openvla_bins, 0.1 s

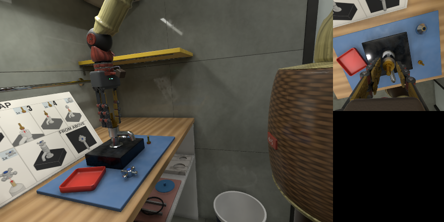R -201 34 634, 8 97 22, 50 -23 83, 40. Base. Camera 1131, -9 -97 -21

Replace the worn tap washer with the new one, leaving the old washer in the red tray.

128 128 128 132 168 136 78 128 128 128
